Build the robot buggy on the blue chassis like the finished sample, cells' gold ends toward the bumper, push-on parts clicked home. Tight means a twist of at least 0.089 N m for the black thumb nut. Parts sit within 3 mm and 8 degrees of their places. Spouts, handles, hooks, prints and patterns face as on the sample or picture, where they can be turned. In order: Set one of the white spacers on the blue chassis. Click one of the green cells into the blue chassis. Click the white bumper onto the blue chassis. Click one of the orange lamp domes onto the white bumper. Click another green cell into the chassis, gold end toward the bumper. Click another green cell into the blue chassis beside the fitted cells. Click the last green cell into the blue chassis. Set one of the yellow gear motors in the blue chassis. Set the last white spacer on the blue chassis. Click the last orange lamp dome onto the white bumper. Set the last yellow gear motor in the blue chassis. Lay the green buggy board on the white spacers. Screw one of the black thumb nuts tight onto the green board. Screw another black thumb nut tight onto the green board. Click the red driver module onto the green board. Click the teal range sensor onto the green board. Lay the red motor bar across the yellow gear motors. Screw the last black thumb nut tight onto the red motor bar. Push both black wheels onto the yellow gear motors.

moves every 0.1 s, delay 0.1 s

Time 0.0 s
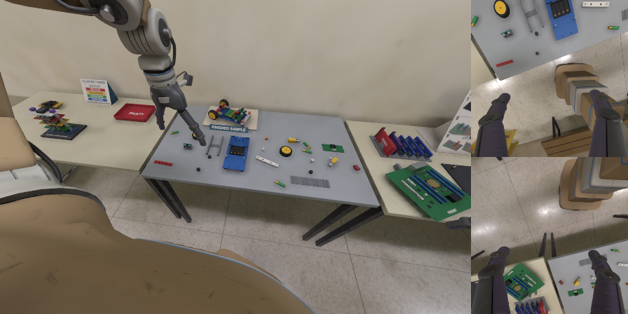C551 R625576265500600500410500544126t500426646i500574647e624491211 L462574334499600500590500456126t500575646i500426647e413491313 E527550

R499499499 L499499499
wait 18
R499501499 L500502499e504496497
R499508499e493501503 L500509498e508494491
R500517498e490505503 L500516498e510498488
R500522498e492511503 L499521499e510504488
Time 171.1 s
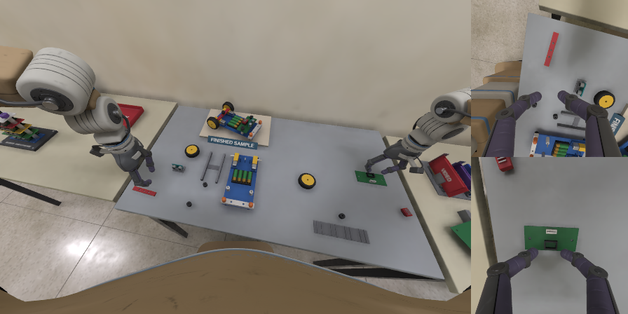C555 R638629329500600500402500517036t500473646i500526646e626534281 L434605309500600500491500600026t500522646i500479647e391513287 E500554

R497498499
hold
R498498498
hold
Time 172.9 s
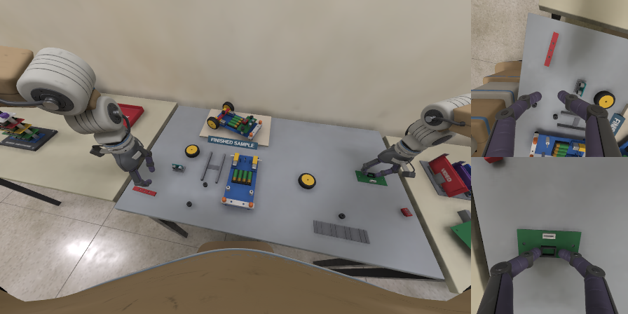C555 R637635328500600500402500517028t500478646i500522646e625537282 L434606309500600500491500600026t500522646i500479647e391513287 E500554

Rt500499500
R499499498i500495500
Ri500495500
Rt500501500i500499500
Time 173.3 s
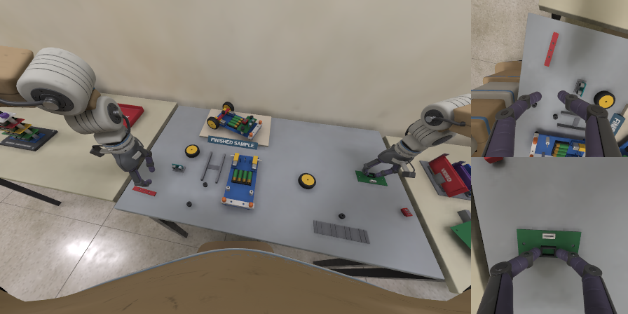C555 R637635328500600500402500518024t500477646i500518646e625537282 L434606309500600500491500600026t500522646i500479647e391513287 E500554

Rt500514495i500484493
Rt500526489i500469483
Rt500533483i500458472
Rt500531484
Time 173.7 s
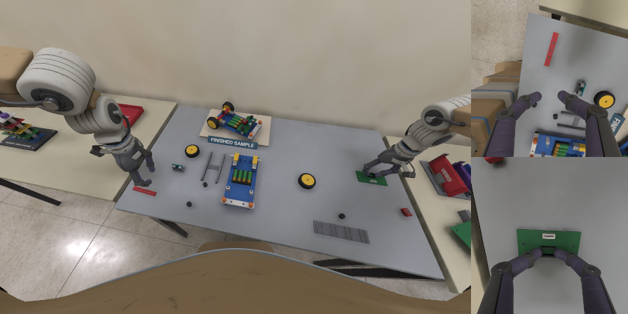C555 R637635328501600500402501518017t500481645i500515645e625537282 L434606309500600500491500600026t500522646i500479647e391513287 E500554

Rt500527486i500462477
R499501498500500501500t500523488i500467479
Ri500466478
Rt500524487i500465477
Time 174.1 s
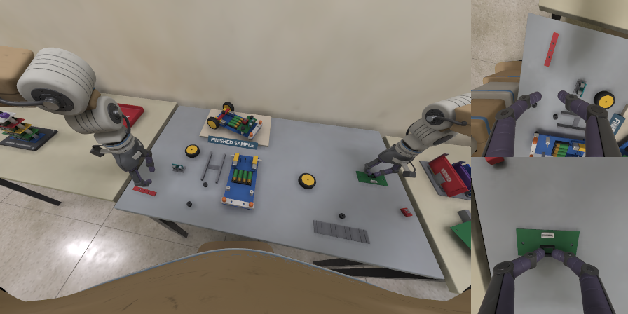C555 R637634328500600500402500518010t500484644i500511644e625537282 L434606309500600500491500600026t500522646i500479647e391513287 E500554

hold
Rt500526486i500463475
R499499498 L501500498
R497492498 L507504495500499500500
R492483498 L515510491500498500500
R478479496 L525518486500495500500
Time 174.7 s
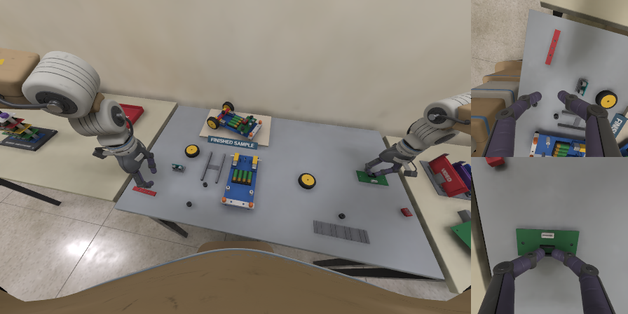C555 R636632328500600500402500518010t500484644i500511644e626536281 L436607307500600500490500599026t500522646i500479647e392514288 E500554

R463479494 L533524482500492499500
R454484493 L537527481501492499500
R449489493 L537528481501492499500
R448493492 L529524484500493499500
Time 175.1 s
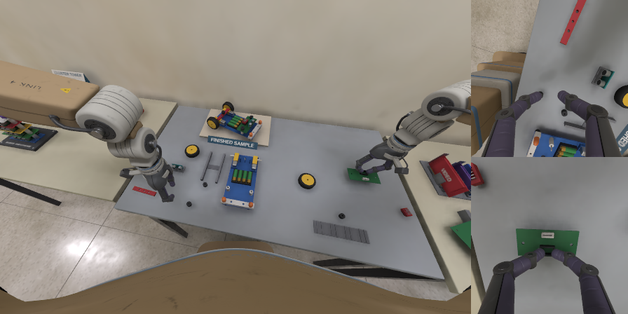C555 R620625326500600500402500518010t500484644i500511644e629532278 L451618301499600500479500598026t500522646i500479647e403521296 E500554

R447494492e489496512 L520520488500495499500
R447493492 L512517492
R446493492 L507514495500499500500
R447494492 L503508497
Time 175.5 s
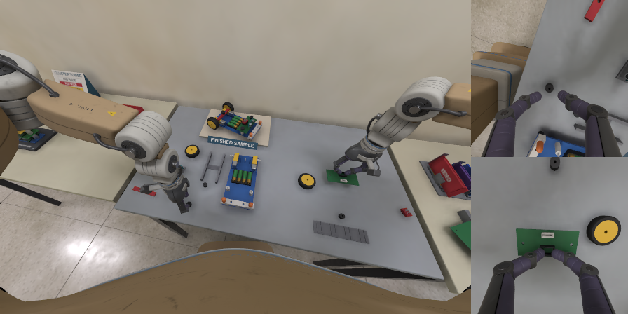C555 R597623323500600500402500518010t500484644i500511644e625530282 L459628296500600500473500596026t500522646i500479647e414530301 E500554

R448494493e475492522
R448494493e470491523
R448493492e469495522 Le499498500
R448493492e466495521
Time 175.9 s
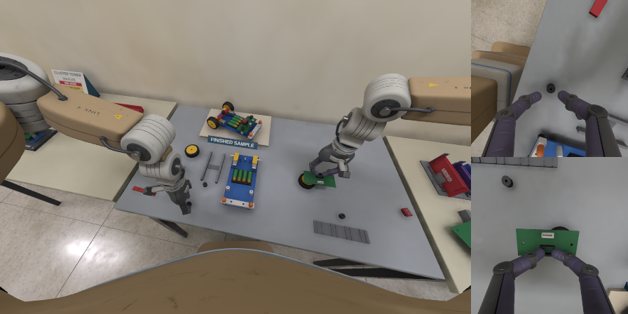C555 R574621320500600500402500518010t500484644i500511644e615528291 L460629296500600500473500596026t500522646i500479647e416531301 E500554

R447493493e461492521
R448494493e460493519
R448494492
R449494492
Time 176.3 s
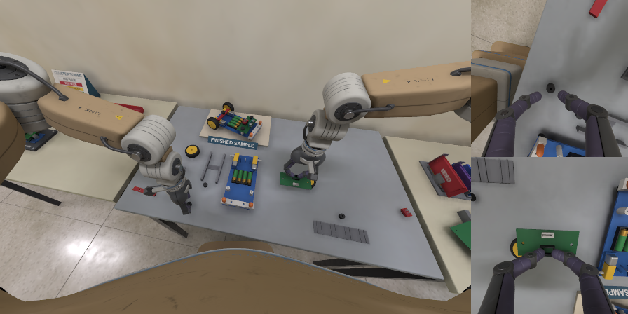C555 R552619317500600500402500518010t500484644i500511644e598525299 L460630296500600500473500596026t500522646i500479647e416531301 E500554

R448493493e452493510
R449493493e450489506
R448494492
R448494492
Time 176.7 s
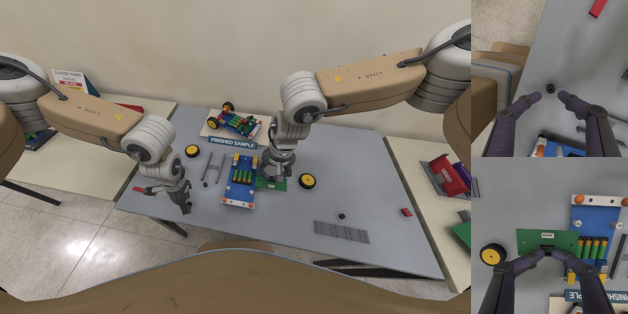C555 R526616313500600500402500518010t500484644i500511644e573522304 L460629296500600500473500596026t500522646i500479647e416531301 E500554

R450495493
R459498494
R469502495
R480507496
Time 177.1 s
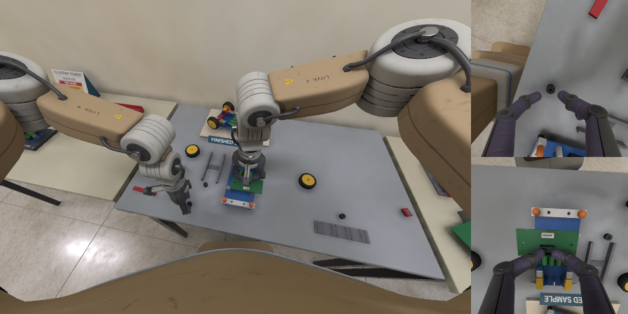C555 R509615311500600500402500518010t500484644i500511644e558523303 L460629296500600500473500596026t500522646i500479647e417531301 E500554

R491510498
R497507499
hold
hold
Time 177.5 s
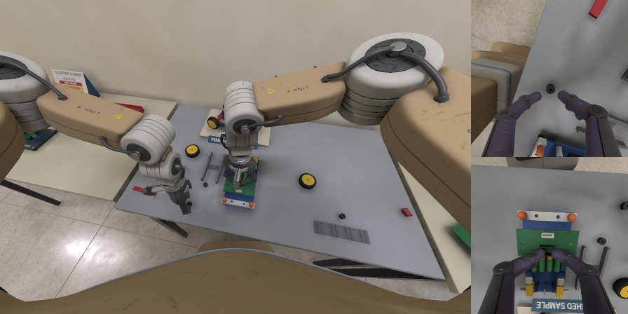C555 R504619310500600500402500518010t500484644i500511644e552526301 L460629296500600500473500596026t500522646i500479647e416531301 E500554

hold
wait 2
R503499499
hold
R502499499
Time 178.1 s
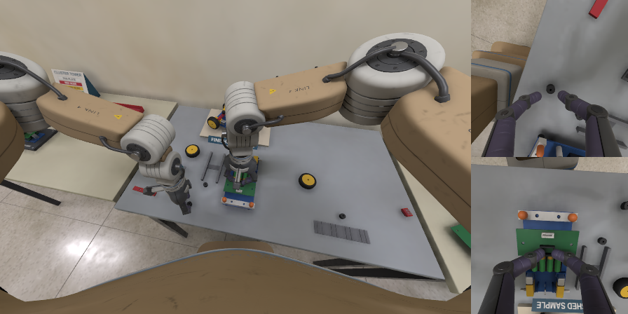C555 R505619310500600500402500518010t500484644i500511644e553526302 L460629296500600500473500596026t500522646i500479647e416531301 E500554

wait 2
R501499499
R502501498
R502502498501500501500
R501503499
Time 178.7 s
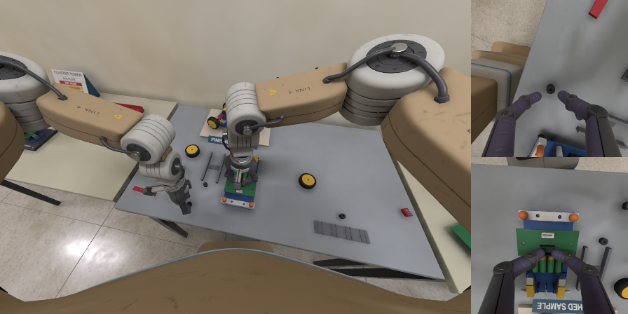C555 R505620310500600500402500518010t500484644i500511644e553527302 L460629296500600500473500596026t500522646i500479647e416531301 E500554

R501503499
R501503499
R501504499
R500504499
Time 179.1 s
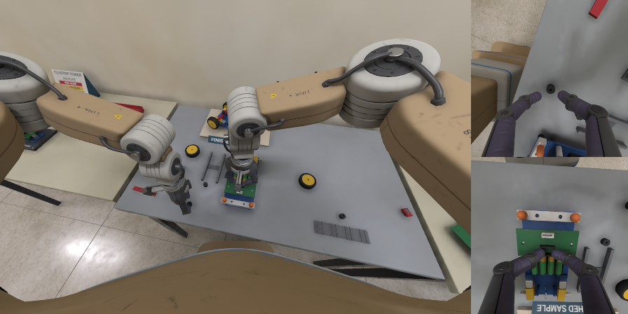C555 R505622310499600501402499518010t500484644i500511644e553528302 L460629296500600500473500596026t500522646i500479647e416531301 E500554

R500504499
R501503498
R501502499
R501501499
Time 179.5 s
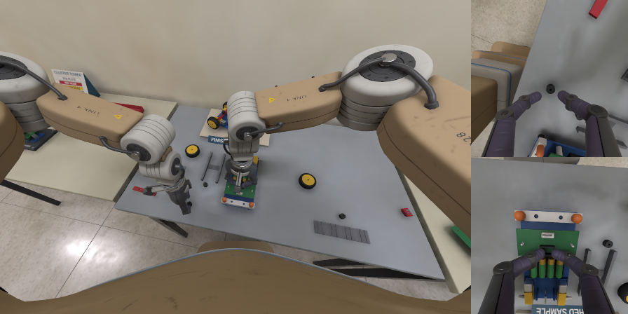C555 R505624310499600501402499518010t500484644i500511644e553530302 L460629296500600500473500596026t500522646i500479647e416531301 E500554

R501499499
hold
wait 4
L499504500
Rt500519491i500472483 L498509501
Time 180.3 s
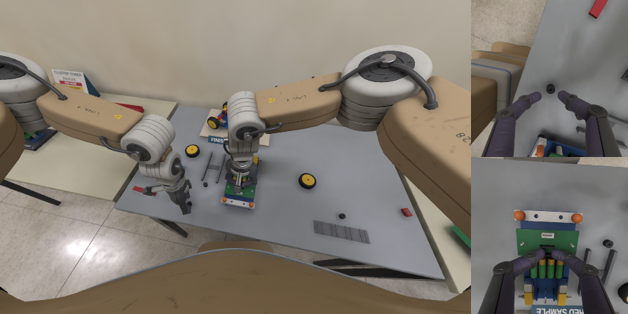C555 R505624310499600500402499518010t500484644i500511644e553530302 L460629296500600500473500596026t500522646i500479647e416531301 E500554

R501498499t500505498i500492496 L499511501
Rt500492502i500511502 L500510500t500495500i500505500
R501497499t500490502i500515502 L501506499
R501495499t500488503i500517503 Lt500495500i500505500
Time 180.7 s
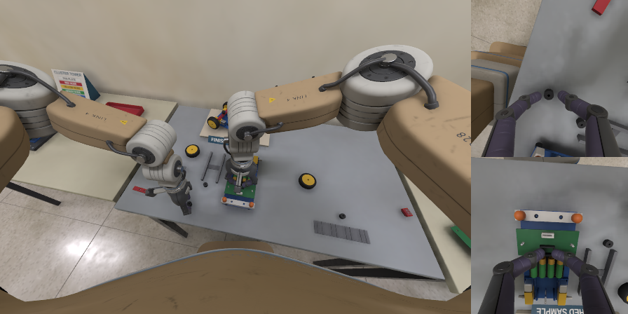C555 R505624310499600501402499518015t500482644i500514645e553530302 L459634297500600500473500596021t500519646i500481647e416535301 E500554

R502489500i500509501 L501499499t500495500i500505500
R503483503500499501500t500503500i500496500 L501499498t500495500i500505500
R508484510502492504500t500511500i500491500 Lt500497499i500505498
R513487517506484508500t500504499i500495499 L501497499t500490495i500517492
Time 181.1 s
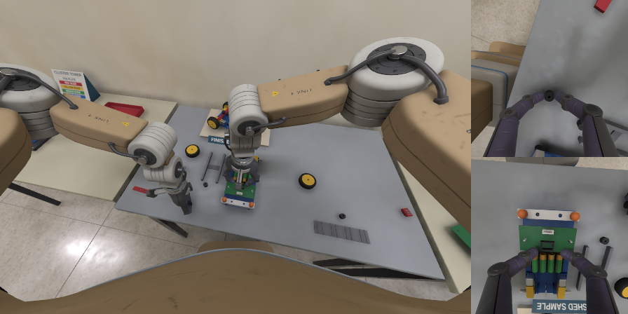C555 R506620311498600501401498517035t500474646i500525647e555527302 L459635297500600500473500596014t500515646i500484647e416535301 E500554

R515492519509477512500t500510496i500486495 L503490500t500482491i500528485
R516496520512472514500t500503499i500497499 L506482500500498500500t500479490i500530484
R516499520516470514500t500510497i500487496 L511481502500490500500t500480490
R515501519518470513500t500499502i500502503e549507496 L515483503500481500500t500485493i500521490
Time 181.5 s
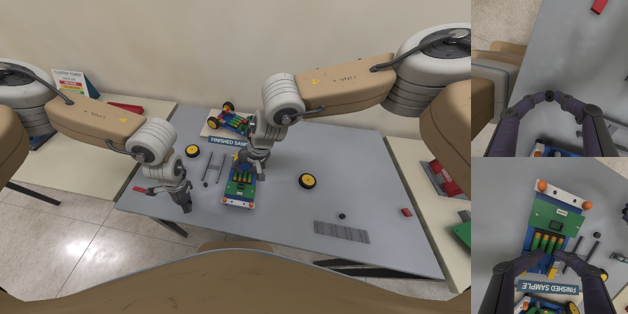C555 R511616320480598510403482483012t500485644i500513644e573524304 L461631297500600500472500596010t500514645i500487646e417533301 E500554

R515502519520471512500t500502500i500495499e549510492 L517486504500472500500t500492497i500513495
R515503519521472511500t500509497i500486494e546514490 L515490504500466500500
R515505519523473509500t500498501i500504501 L515491504500463500500t500489495i500516493
R513505519524475509500t500496502 L516491505500463500500t500487494i500519491
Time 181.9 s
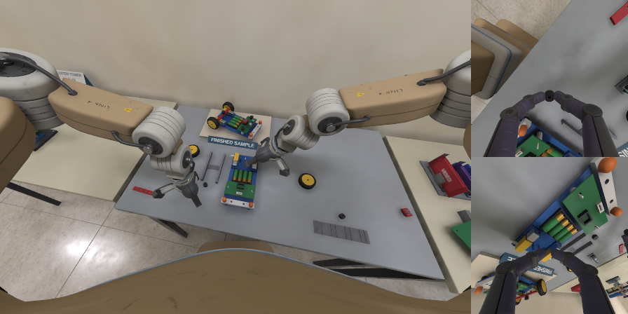C555 R517617331453585524429480433000t500491643i500505642e598530300 L468624300500600500431500573011t500514646i500487646e422530302 E500554

R511506515521480507500 L516493504500463500500t500484493i500522490e517493501
R509507512517485505500i500505502 L516493504500463500500t500483492i500525487e518489501
R507508509512491503500 L516493505500463499500t500481491i500528485e514496500
R505510506508495502500 L516494505500462499500t500480490i500529484e514496500
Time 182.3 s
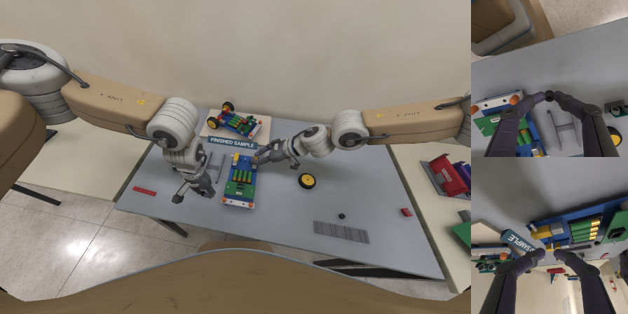C555 R521620337439573531449494414013t500485646i500515646e606536296 L474622302499600500405499532010t500514645i500487646e428528303 E500554

R502511504 L515494504500462500500e516494500
R500512501501499500500 L516494504500463500500e517495499
R499507500 L516493504500463499500e516493498
R500505499 L515494504500463499500e515496498
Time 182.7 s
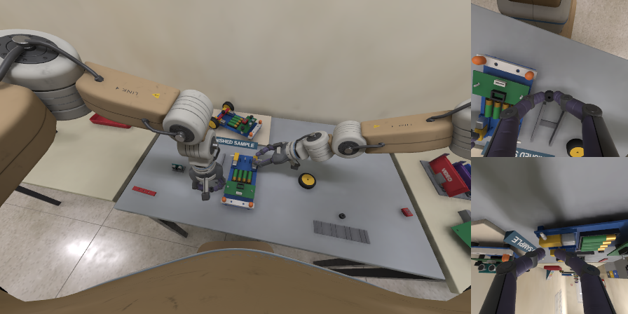C555 R522625340436570533454500411014t500485646i500515646e606541295 L481620304499600500403499476010t500513645i500487646e435526303 E500554

L515494505501463500500
L516495505500463500500
Rt500499501 L517497505500468499500
L516499505501475499500e517498496
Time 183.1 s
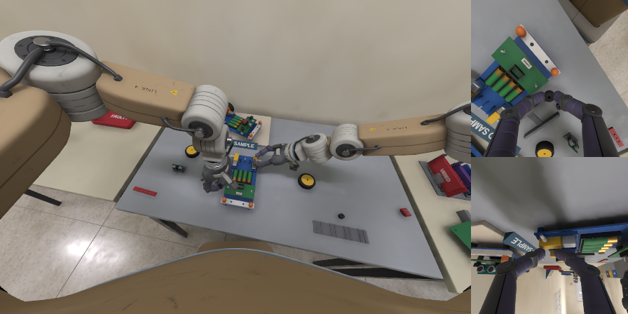C555 R522626340436569533454500411014t500485645i500515646e606543296 L489619307500600499431499428010t500513645i500487646e442527302 E500554

Ri500499501e498503501 L513504504501485500500e517498496
Rt500498501 L509509502t500483492i500526487e513505497
L504507500500499499500t500484493i500525488e504507499
Lt500490496i500516494
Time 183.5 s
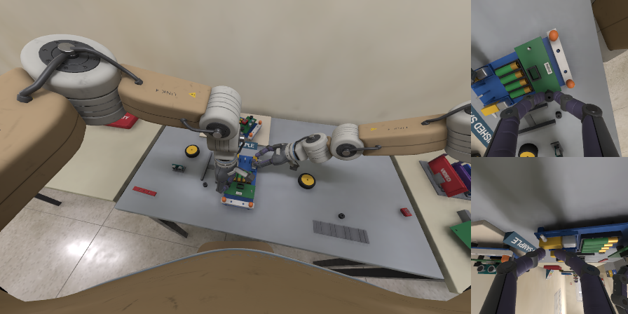C555 R522625340435569534454500411013t500485646i500515647e606542296 L495620309499600500451500413010t500513645i500487646e448527301 E500554

Rt500498501 Lt500492497i500513495
R500504498
hold
hold
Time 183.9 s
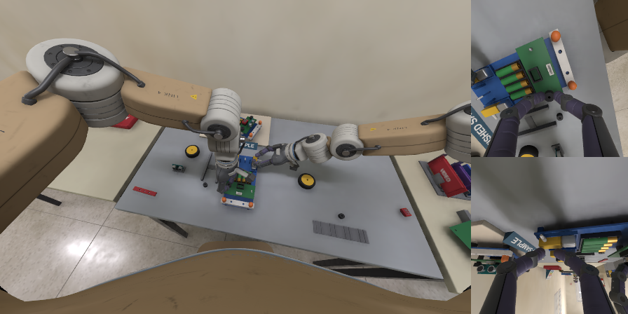C555 R522626340436569533454500411013t500485646i500514647e606543296 L495622309500600500451500413011t500514646i500486646e448528301 E500554

Rt500498501i500501500 L498499499
L497499499
hold
Rt500497501 L499498499500500501500
hold
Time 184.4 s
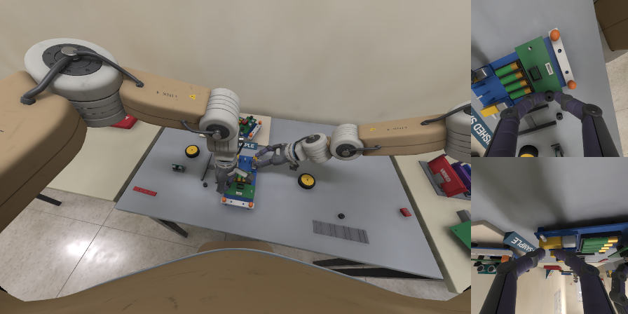C555 R522626340436569534454500411013t500485646i500515647e606543296 L495622309500600500451500413011t500514646i500486646e447528301 E500554

L499499499500500500500
L498500500
L496500501
L496501501
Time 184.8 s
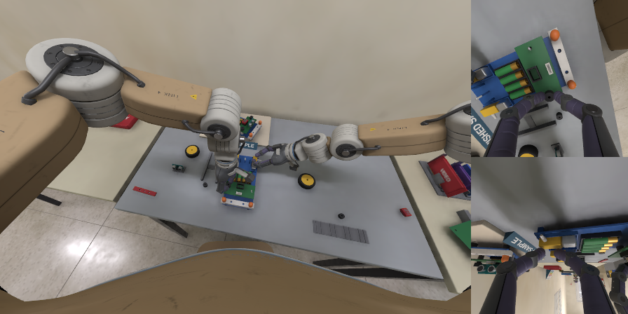C555 R522626340436569534454500411013t500485646i500515646e606543296 L494622310500600500451500413011t500514646i500486646e447528301 E500554

Rt500496501 L498502500
L499503499
Ri500501501 L499503498
L499503499501500500500
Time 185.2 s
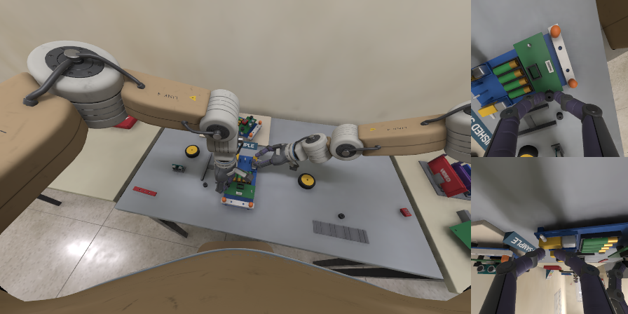C555 R522626340436569534454500411013t500485646i500515646e606543296 L494623310500600500451500413011t500514646i500486646e447529302 E500554

L499503499
Ri500502501 L499502499
hold
Lt500489496i500517493
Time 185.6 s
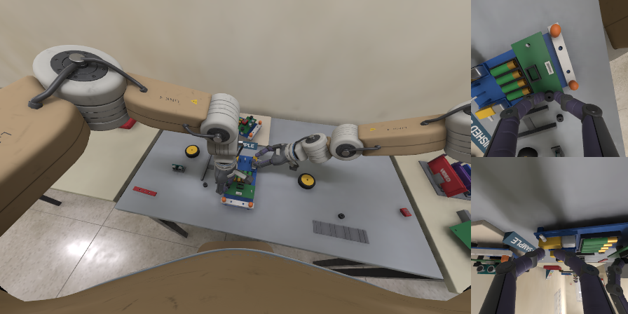C555 R522626340436569533454500411013t500484646i500514646e606543296 L494624310500600501451500413011t500514645i500486646e448530302 E500554

Lt500487494i500520491
Ri500503501 Lt500485493i500523489
Lt500483492i500525487
Rt500497502 L499500499t500482492i500527487
L499500499500513500500t500483492i500526487
Ri500503501 L499500499500535500500t500484492i500525488
Rt500496502i500503501 L499500499500551500500e505487498
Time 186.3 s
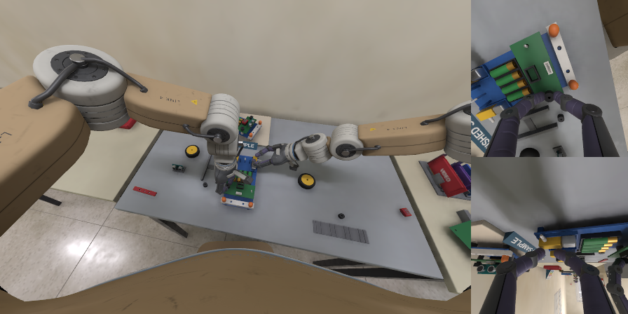C555 R522626340436569534454500411013t500485646i500515646e606543296 L494625310500600501445500417010t500513645i500487646e448530302 E500554

L499500499500556500500t500484493i500524489
L499500499500559500500
L499500499500557500500
Rt500495501 L499500499500558500500
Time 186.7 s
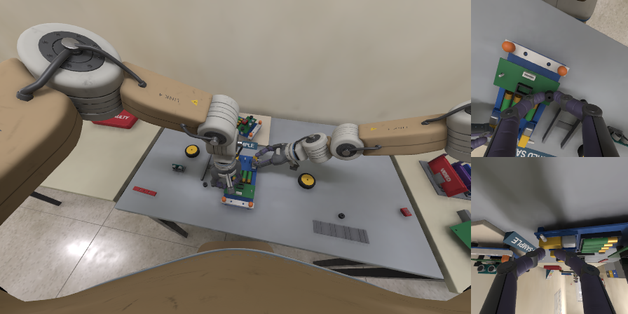C555 R522626340436569534454500411013t500485646i500515647e606542296 L494624310500600501402500482010t500513645i500487646e450524301 E500554

L499500499500556500500e502498499
L499500499500556500500
L499500499500557500500t500485493i500523489e500501500
L499500499500559501500e500506501
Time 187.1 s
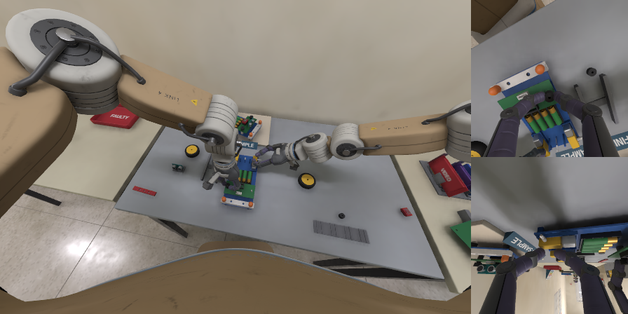C555 R522626340436569534454500411014t500485646i500515646e606542296 L494624310501600500430500571010t500514645i500487646e451521300 E500554

L499500499500558500500
L499500499500558500500e501502500
Rt500495502 L499500498501557500500e501504500
L499500498500558500500e501502500
